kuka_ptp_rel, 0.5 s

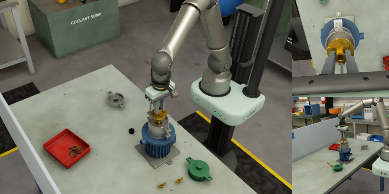R joints 26 16 41 104 -12 64 -68, 496 66 259, 0 0 -100, 100 -6 0, 20. Torso joints 461. Base. Camera 1121 710 1117, -49 -57 -66, -76 65 1

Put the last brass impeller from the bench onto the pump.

PTP_REL {A1 -0.60, A2 1.24, A3 -0.55, A4 1.84, A5 -1.06, A6 -2.79, A7 0.91}
GRIP(0.0)
